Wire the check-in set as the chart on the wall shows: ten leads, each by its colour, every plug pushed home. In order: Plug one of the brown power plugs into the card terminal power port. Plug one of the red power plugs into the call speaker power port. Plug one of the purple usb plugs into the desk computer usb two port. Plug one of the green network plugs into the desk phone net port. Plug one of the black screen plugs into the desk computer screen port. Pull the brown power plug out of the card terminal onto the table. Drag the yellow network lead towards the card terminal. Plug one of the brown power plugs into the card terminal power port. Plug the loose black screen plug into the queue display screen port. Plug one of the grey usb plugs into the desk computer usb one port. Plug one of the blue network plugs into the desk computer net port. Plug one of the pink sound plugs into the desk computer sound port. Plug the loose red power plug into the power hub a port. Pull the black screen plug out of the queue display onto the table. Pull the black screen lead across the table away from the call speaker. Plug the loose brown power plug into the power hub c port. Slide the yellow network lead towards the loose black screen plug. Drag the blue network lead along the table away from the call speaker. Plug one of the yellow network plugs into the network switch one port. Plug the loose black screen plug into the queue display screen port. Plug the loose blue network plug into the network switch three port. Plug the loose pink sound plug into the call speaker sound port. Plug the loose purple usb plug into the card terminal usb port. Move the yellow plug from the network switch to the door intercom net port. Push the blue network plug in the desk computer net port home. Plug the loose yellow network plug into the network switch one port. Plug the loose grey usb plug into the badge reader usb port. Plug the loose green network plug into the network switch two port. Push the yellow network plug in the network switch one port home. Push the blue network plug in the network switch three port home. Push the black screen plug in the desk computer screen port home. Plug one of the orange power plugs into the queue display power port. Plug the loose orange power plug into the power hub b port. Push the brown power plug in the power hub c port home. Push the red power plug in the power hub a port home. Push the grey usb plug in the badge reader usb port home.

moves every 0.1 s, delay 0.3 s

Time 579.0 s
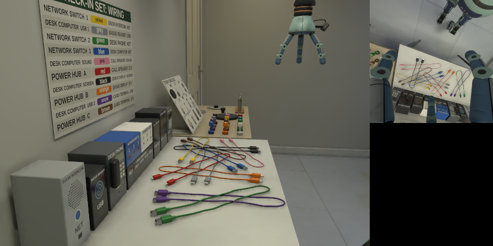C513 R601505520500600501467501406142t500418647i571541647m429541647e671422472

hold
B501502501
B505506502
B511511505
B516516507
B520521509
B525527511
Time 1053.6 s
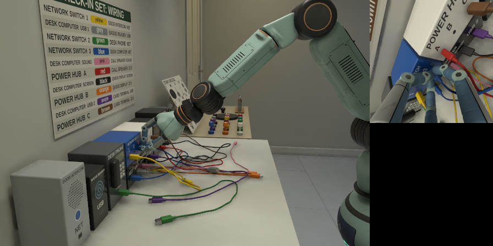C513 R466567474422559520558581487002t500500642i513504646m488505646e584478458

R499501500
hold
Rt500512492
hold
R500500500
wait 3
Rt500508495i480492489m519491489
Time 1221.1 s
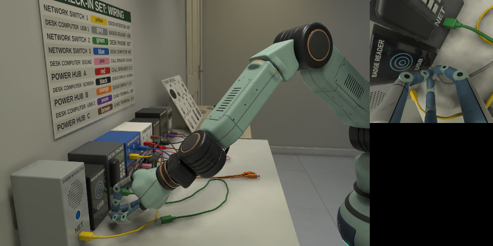C513 R459585405423560523557580482007t500496644i514505646m487505646e568497427

R496501500t500502499
R496502499i480496489
R496503498
R497503499
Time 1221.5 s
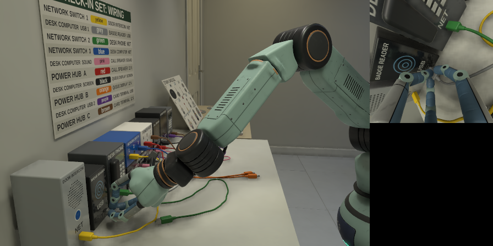C513 R457584406423559524556581483007t500496644i514506646m487505646e567498427

R498502500
R497500500t500501500
R497500500
R497500500i479497489m520495489
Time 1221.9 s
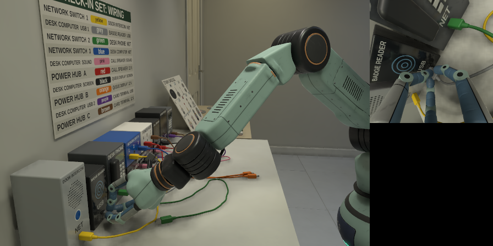C513 R456585406423559524556581483007t500496644i514506646m487505646e566499427

R497500501
hold
hold
hold
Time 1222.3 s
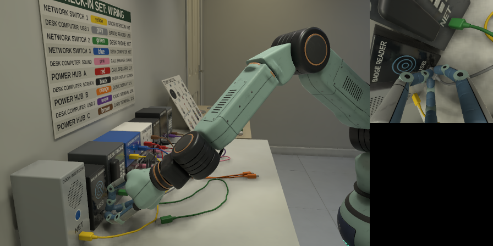C513 R456585406423559524556581483007t500496644i514506646m487506646e566499427

hold
R497501500
R496501501m521495489
R495500501m521495488
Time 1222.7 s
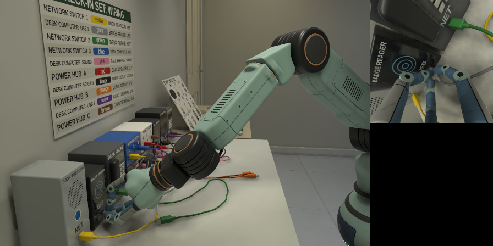C513 R456585406423559524556581483007t500497644i514507646m487506646e566499427

R495500501
Ri478495488
hold
hold
